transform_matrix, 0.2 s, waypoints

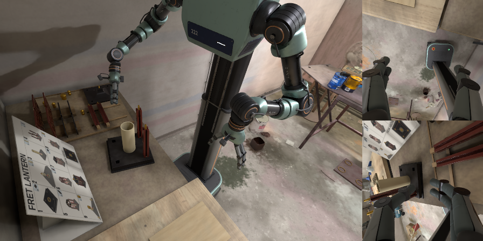R 390 -325 998, 44 53 -73, -31 -67 -67, 29, tips 0 -24 145, 12 22 147, -12 23 146. L 269 286 1056, 0 0 -100, 0 -100 0, 126, tips 0 75 145, 12 -74 147, -12 -74 147. Base. Camera 804 472 1669, -58 -47 -67, -70 71 11
right matrix: 0.843 -0.311 0.440 0.390 -0.522 -0.671 0.526 -0.325 0.131 -0.673 -0.728 0.998; gripper: 0.029; thumb: 0.000 -0.024 0.145; index: 0.012 0.022 0.147; middle: -0.012 0.023 0.146
left matrix: 1.000 -0.002 -0.002 0.269 -0.002 -1.000 0.001 0.286 -0.002 -0.001 -1.000 1.056; gripper: 0.126; thumb: 0.000 0.075 0.145; index: 0.012 -0.074 0.147; middle: -0.012 -0.074 0.147
base: 0.000 0.000 0.000

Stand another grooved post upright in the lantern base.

right matrix: 0.651 -0.658 0.379 0.395 -0.747 -0.463 0.478 -0.365 -0.139 -0.593 -0.793 0.982; index: 0.012 0.023 0.147
left matrix: 1.000 -0.002 -0.003 0.269 -0.002 -1.000 0.001 0.286 -0.003 -0.001 -1.000 1.056
